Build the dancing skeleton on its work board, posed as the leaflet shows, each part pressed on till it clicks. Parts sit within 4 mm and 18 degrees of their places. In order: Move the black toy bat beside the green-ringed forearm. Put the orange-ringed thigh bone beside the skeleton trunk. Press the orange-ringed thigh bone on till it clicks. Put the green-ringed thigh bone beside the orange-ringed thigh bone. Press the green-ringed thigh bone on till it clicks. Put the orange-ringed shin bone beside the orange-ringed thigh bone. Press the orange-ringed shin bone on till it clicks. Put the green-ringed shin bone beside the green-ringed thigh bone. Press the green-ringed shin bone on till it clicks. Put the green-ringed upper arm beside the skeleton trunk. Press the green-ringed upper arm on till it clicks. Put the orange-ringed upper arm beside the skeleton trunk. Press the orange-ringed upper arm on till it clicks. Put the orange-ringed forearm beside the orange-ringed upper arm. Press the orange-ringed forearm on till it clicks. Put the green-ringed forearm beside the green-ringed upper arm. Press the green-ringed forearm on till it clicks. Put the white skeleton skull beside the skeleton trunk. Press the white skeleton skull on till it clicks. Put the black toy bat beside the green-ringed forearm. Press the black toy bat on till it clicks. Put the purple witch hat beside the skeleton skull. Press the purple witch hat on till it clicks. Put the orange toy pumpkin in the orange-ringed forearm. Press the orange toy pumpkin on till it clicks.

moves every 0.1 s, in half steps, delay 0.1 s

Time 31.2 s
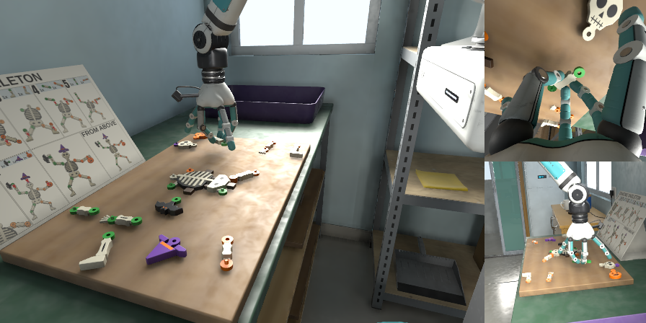C523 R481565444500600500576500565017t500484647i602467638m509513647r490514647l394465635e537431402

R522488377498508501500l504502503
R520494379498508501500
R520500379499508498500r500498499
R522504379499506498500
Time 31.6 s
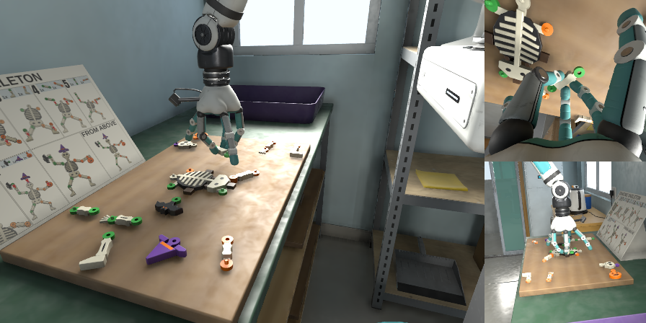C523 R485563413500600501580499559016t500484647i601467638m509513647r490513646l398467638e539418385

R522508379498506501500
R521514381498508501500
R520518387498506501500
R517516415498504501500
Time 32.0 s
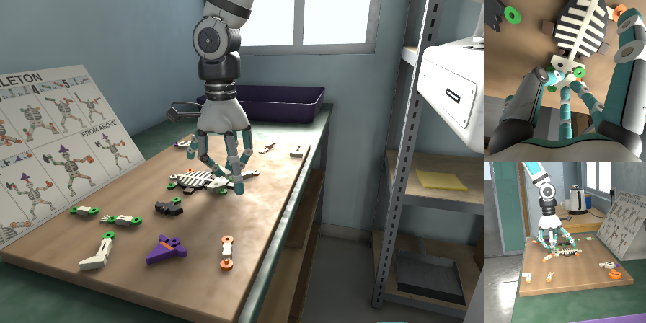C523 R490566387500600501583499556017t500484647i601467638m509513647r490514646l398467638e538415373

R511512448498504501500
R505508478
R503502495
hold
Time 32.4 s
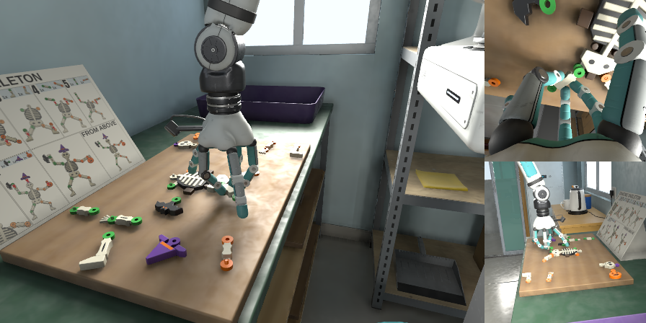C523 R491568380500600500584500554017t500484647i601467638m509513647r490514646l398467638e537415369

hold
R507502502
R509506504
R507508502
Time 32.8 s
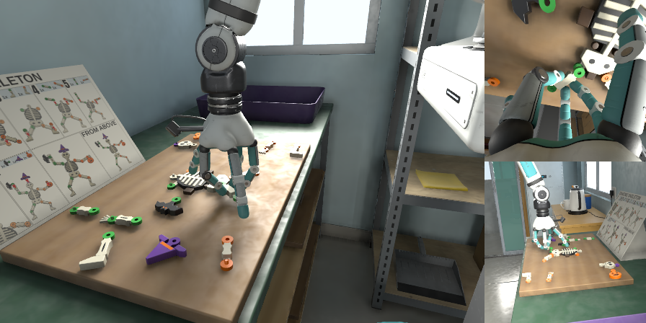C523 R492568380500600500584500554017t500484647i601467638m509513647r490514646l398467638e537415370

R502506501
R500506500
R502506501
R502506501m499496498r499498500
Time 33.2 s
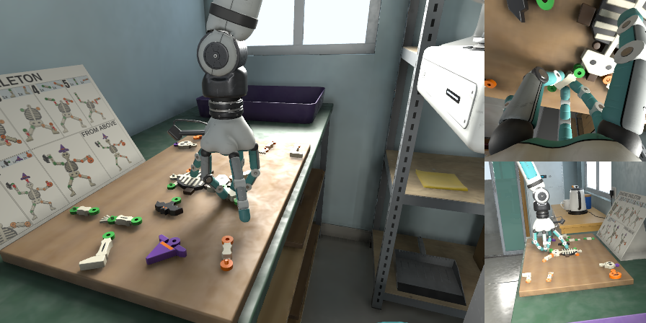C523 R492570380500600500584500554017t500484647i601467638m509513647r490514646l398467638e536416370

R502506501
hold
hold
hold
R502500501500494500500
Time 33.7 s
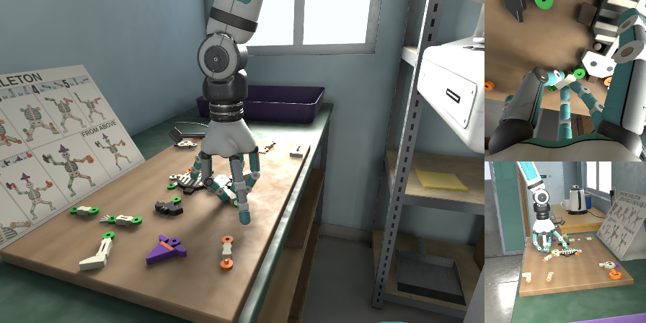C523 R492571380500600500584500554017t500484647i601467638m509513647r490514647l398467638e535417370

R504498501500490500500
hold
R502500501
hold
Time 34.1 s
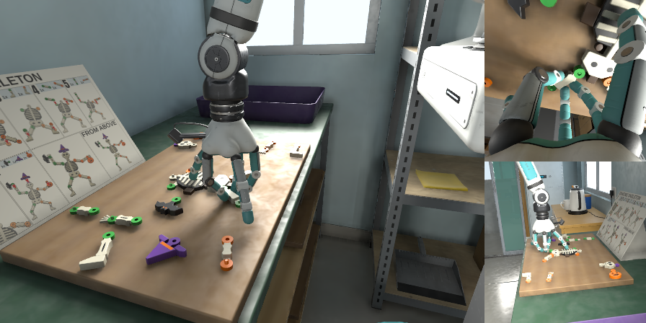C523 R492571380500600500582500558017t500484647i601467638m509513647r489513647l398467638e535417370

hold
Rt500503499m500497499
Rt500501500m500499500r500499500
Rt500499500m500501500r500501500
Rr499501500
Rt500499500m501501500r499501500
Rt500499500r499501500
Rt500497500m503503500r498503500
Rt500496500r498503500
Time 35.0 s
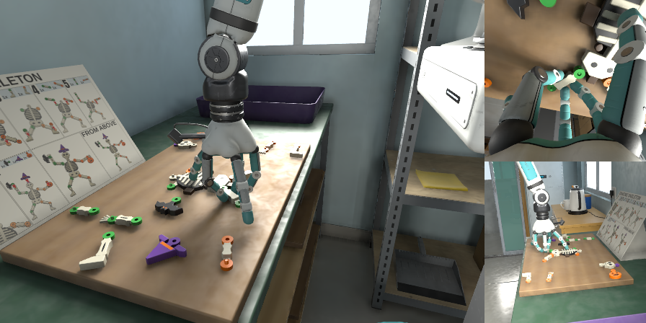C523 R492571380500600500582500558020t500482647i601467638m509514647r489515647l398467638e535417370

Ri503499498m503503500l497499498
Ri507498495l493498495
R502496501i507498495m501501500l492497493
R502482501i507498495l493497494
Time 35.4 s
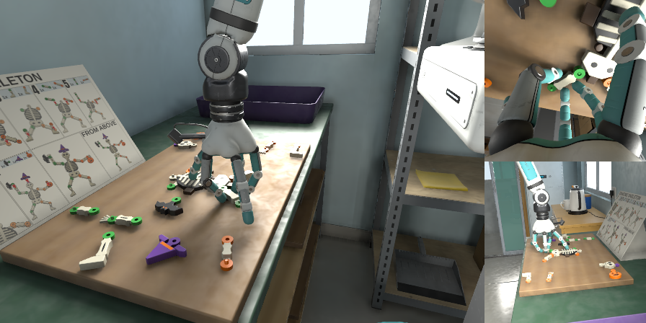C523 R492572380500600500582500558027t500478647i604466636m512517647r487517647l395466636e535417370

R502470506i505498496l495498496
R503478534i504499497l497499497
R503492559i502499498
R502504547l499500499
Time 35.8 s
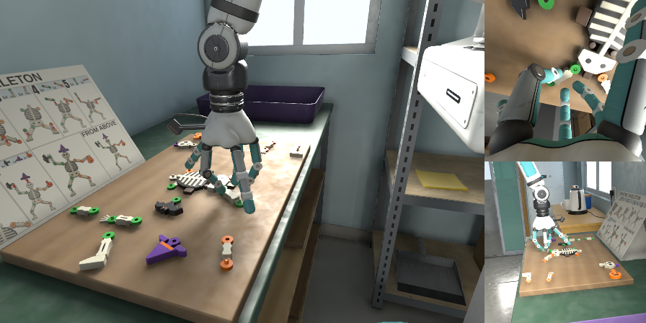C523 R492567383500600500582500558028t500478647i612464630m513517647r487517647l388463630e538415371

R500510516l498499498
R501512502i502499498l498499498
R502512499l496499496
R504518501
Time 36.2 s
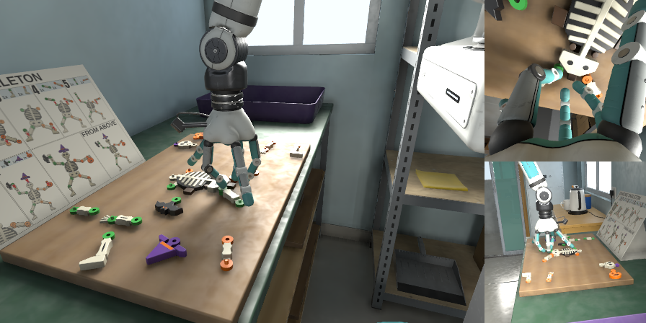C523 R492569389500600500582500558026t500480646i611464630m513517647r487518647l390464632e537416375

R504524501i501500499
Rt500496502
Rt500493504
Rt500492505
